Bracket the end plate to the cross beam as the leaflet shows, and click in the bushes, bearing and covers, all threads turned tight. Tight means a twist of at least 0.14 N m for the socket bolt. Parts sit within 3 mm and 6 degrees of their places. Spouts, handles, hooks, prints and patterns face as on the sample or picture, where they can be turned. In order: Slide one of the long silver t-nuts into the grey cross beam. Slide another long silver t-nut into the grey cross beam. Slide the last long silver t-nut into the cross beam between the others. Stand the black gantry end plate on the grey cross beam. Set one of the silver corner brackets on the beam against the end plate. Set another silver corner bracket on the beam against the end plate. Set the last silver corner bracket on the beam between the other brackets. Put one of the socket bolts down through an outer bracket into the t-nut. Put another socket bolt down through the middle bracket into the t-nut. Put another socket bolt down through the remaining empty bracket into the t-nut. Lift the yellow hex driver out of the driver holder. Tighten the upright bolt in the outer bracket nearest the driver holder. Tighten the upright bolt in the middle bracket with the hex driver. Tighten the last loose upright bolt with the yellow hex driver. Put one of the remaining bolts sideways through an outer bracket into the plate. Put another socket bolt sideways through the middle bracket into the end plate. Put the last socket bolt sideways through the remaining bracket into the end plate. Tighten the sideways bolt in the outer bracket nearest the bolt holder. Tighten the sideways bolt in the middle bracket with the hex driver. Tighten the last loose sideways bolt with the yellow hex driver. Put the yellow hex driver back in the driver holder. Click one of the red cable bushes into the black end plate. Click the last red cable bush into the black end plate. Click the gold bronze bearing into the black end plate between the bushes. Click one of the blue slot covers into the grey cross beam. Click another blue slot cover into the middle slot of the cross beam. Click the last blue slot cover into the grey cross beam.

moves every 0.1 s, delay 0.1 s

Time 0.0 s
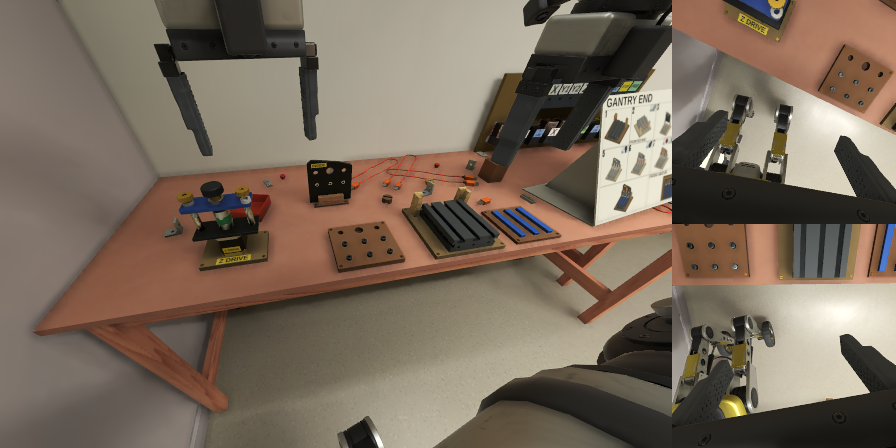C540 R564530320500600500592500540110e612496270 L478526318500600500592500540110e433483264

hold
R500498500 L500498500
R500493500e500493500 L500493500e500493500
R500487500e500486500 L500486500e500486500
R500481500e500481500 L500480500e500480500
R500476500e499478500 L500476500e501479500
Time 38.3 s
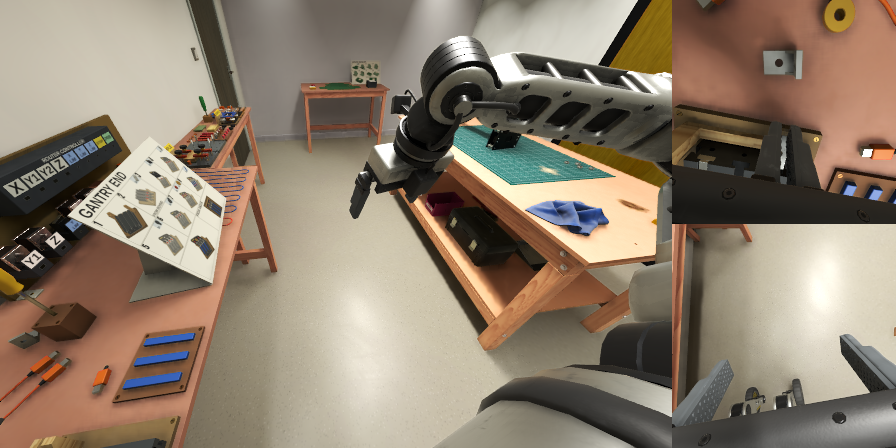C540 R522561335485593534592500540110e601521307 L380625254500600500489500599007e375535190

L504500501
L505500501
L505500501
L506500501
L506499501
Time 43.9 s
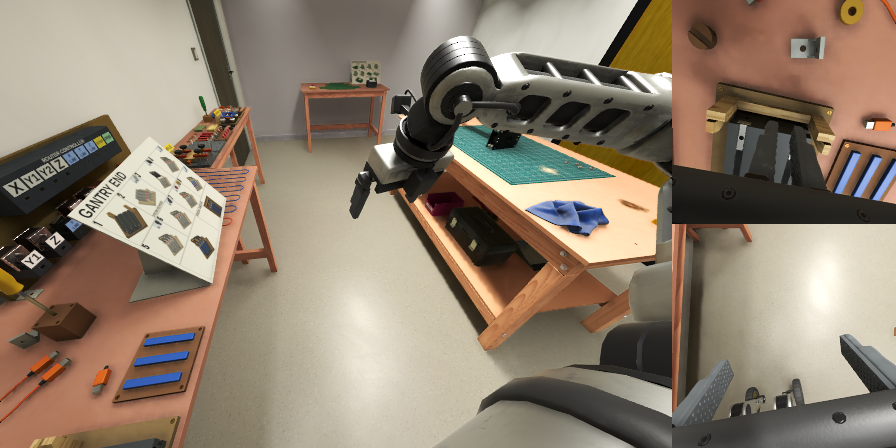C540 R522561335485593534592500540110e601521307 L385611247499600501487499599014e380535179

L467506460499497500500
L463507456e523503467
L461508453500498500500
L461508453500497500500
L461507453500497500500
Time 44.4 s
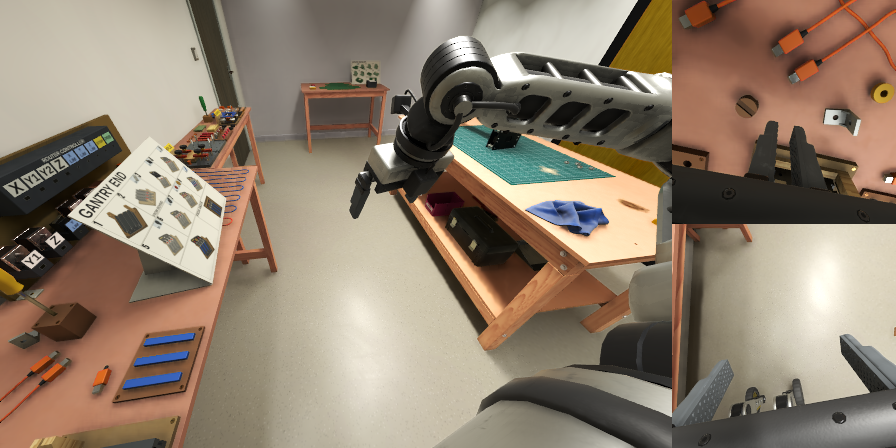C540 R522561335485593534592500540110e601521307 L367615224500600500483500598014e390536162

L461507454500497500500e512501488
L461508453499497500500e509505492
L461508453499498500500e503504497
L461508453500498500500e499502501
L461507454500497500500e496505504
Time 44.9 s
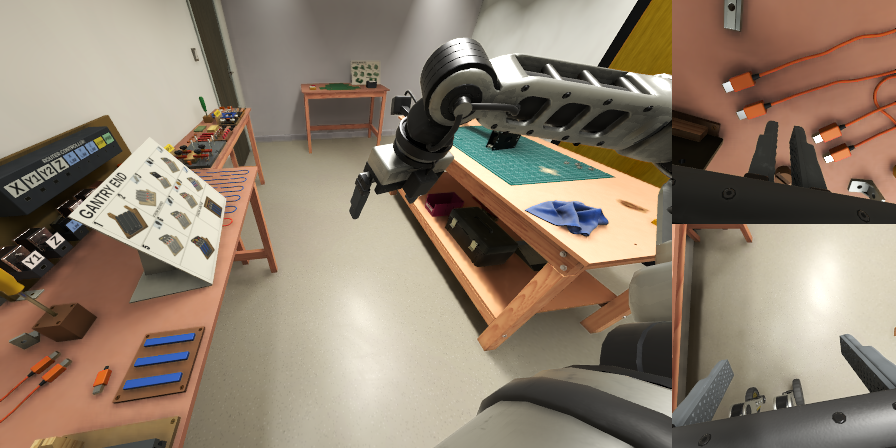C540 R522561335485593534592500540110e601520307 L345619199501600500478500597014e396536156

L462508456e491505509
L464510458499498501500e487507513
L470512466499498501500
L477513475
L486512486
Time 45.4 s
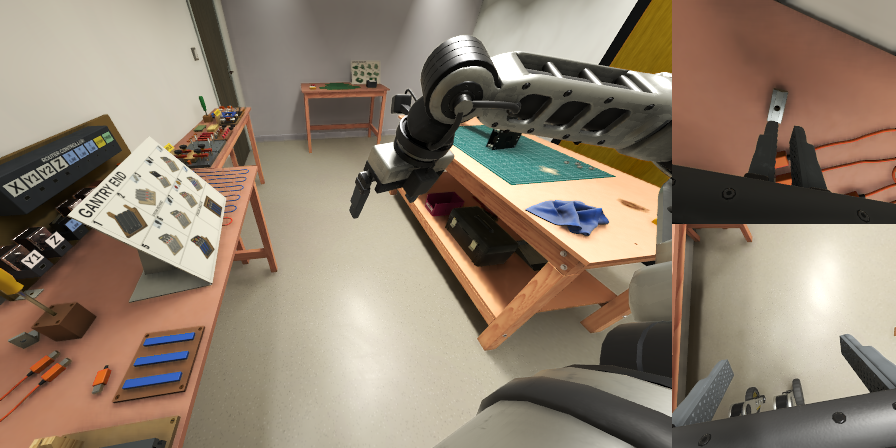C540 R522560335485593534592500540110e601521307 L327624178501600500473500596014e391539161

L492509494
hold
hold
L500500500500499500500
hold
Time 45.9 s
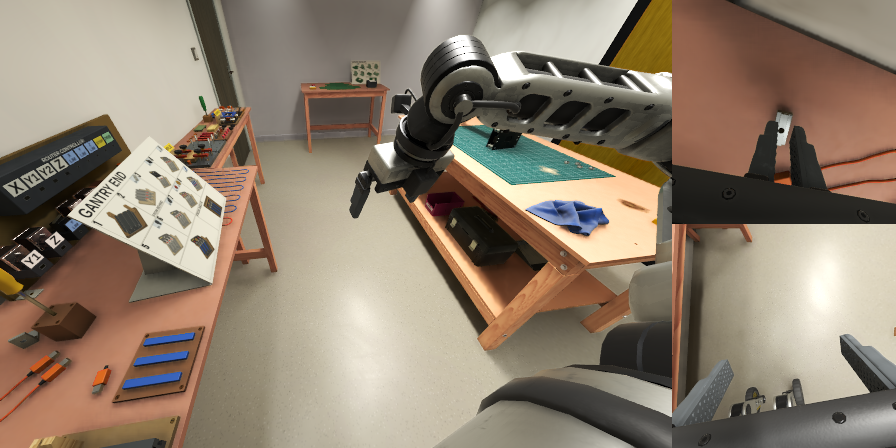C540 R522560335485593534592500540110e601521306 L324627176500600500473500596014e388541165

hold
L500502500
L499505499
L498509499
L497511500
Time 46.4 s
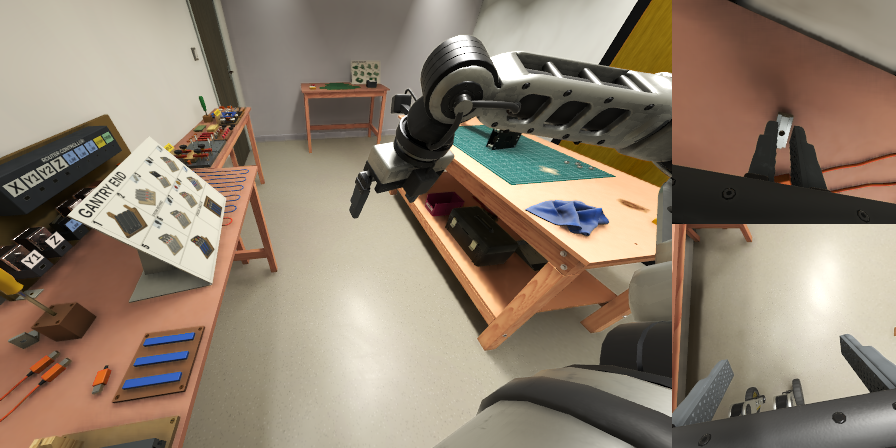C540 R522560335485593534592500540110e601521307 L324629175500600500473500596014e387541166

L497510500e490493514
L498509499e486485520
L499508499e489488519
L499505500e493494512
L500503500e496498507
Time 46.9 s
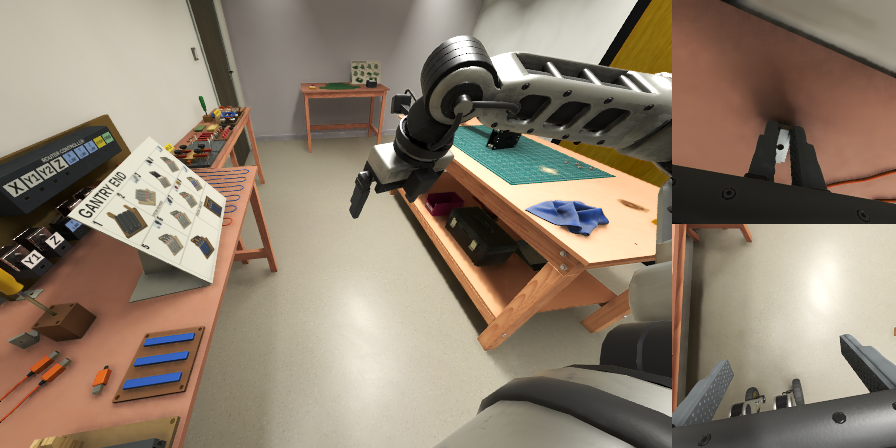C540 R522561335485593534592500540110e601521306 L323634175500600500473500596014e382538174

Le498499503
hold
L500502500
hold
L500502500500500500486
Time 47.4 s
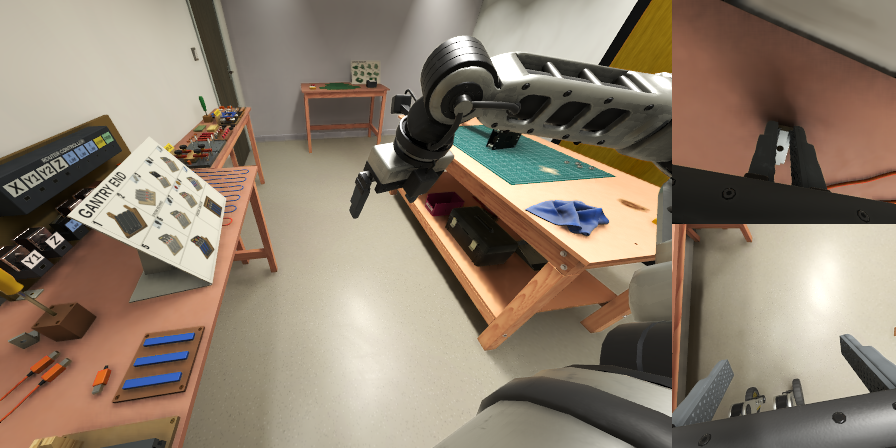C540 R522561335485593534592500540110e601521306 L322634175500600500473500596014e381537176

hold
hold
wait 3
L500499500
L501495501
L505487505500501500500
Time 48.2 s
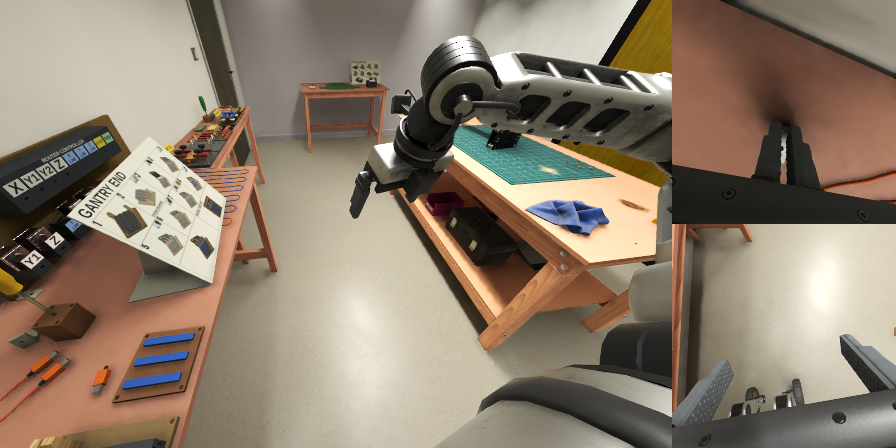C540 R522561335485593534592500540110e601521306 L322634175500600500473500596007e381537176

L509479510501503501500
L515473519502507501500
L521470529503511502500
L528469539503515503500
L533470546504517503500
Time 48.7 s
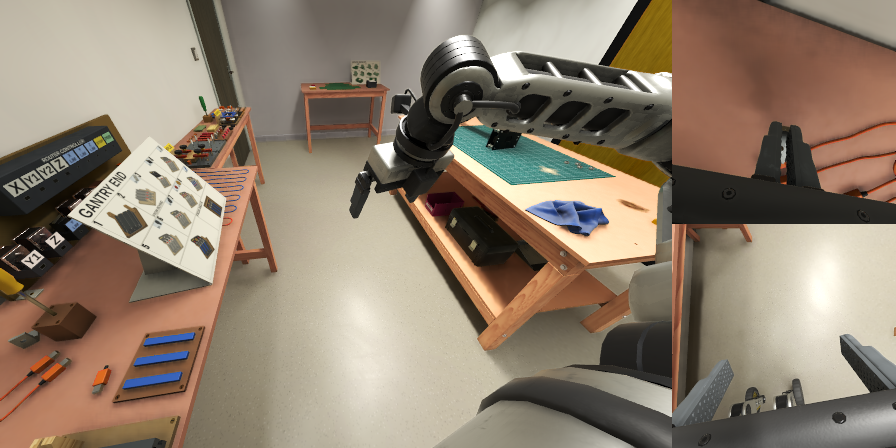C540 R522560335485593534592500540110e601521307 L329623183498600502482498598007e390532163

L535471549504518502500
L536472549504518502500
L537473548504518502500
L537473548504518503500e507497494
L536472548504518504500e503499498
